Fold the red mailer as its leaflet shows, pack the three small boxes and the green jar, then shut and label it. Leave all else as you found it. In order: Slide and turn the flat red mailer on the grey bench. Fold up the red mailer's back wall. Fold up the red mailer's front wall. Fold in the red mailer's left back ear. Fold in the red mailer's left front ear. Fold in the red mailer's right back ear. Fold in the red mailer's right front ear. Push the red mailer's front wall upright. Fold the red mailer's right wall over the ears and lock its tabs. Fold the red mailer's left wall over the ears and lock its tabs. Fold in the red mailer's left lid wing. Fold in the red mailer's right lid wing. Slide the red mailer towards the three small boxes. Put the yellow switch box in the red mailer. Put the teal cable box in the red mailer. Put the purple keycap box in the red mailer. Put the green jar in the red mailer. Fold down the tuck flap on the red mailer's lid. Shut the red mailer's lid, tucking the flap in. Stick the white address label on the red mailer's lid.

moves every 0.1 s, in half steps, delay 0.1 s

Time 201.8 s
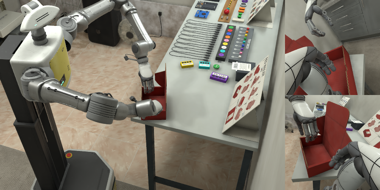C541 R494815575470591530572501569049t513518634i524583636m507584636r489584632e451716484 L494825629499600502468498595050t513482634i525416635m506417635r488416632e459729720

L515566495
L509572504
L503566503
L500550500
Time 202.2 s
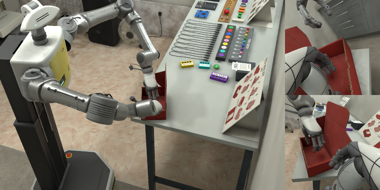C541 R494815575470591530572501569049t513518634i524583636m507584636r489584632e451716484 L497840628499600501468498595050t513482634i525416635m506417635r488416632e462741716

L498536499
L496526498
L498516499
hold
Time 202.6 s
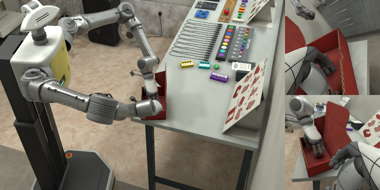C541 R493815575471591530572501569049t513518634i524583636m507584636r489584632e451716484 L497845628500600501468499595049t513482634i525418635m506417635r488416632e462746716

L497512503i500498501m500499501
hold
Lm500498501
Li500497501
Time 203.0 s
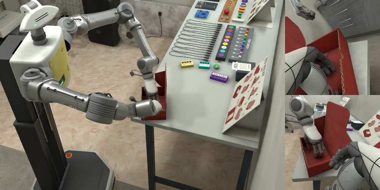C541 R494815575470591530572501569049t513518634i524583636m507584636r489584632e452716484 L497845628500600500468500595049t513483634i525418635m506418635r488416632e462746716

Lt500499500
R499498502 Li500496501
Lm500497501
R497500501
Li500495501
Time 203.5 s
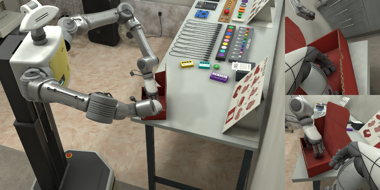C541 R494815575470591530572501569049t513518634i524583636m507584636r489584632e452716484 L497845628500600500468500595049t513482634i525418635m506417635r488416632e461746716

hold
Lm500497501
L497516503500500500500i500495501
L497518503498500499500i500494501m500496501
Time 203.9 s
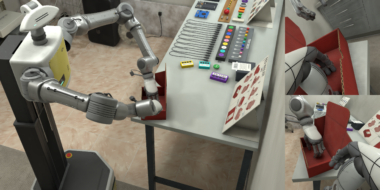C541 R493815575470591530572501569049t513518634i524583636m507584636r489584632e452716484 L497845628500600499468501595049t513482634i525418636m506417635r488416632e461747717

Li500494500
Li500494500
hold
hold
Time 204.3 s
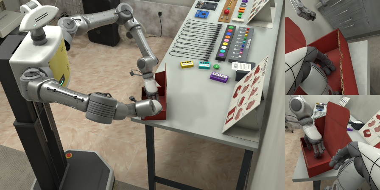C541 R493815575470591530572501569049t513518634i524583636m507584636r489584632e452716484 L497845628501600499468501595050t513482634i525415636m506416635r488416632e461747717

R516498476510506508500e516456539 Lm501498500
R536494454520514515500e525426566
R546490450521516517500e522452557 Li500497500
R545492458519516516500e513492527
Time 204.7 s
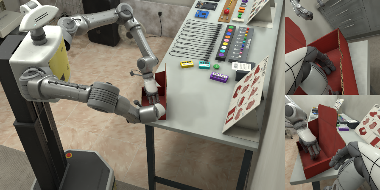C541 R501813567465583544579500562049t513518634i524583636m507584636r489584632e455706493 L497845628500600499468501595051t513482634i525415635m507415635r488416632e461747716

R541496469519514516500e508522506 Lt500500501
R541498478518514514500e506534496 Lt500497500i500501500m499500500
R542502491517514511500e507544494 Lt500493500i500504500m499502500
R543502505517514511500e510552497 Lt501489499i499506500m499503500
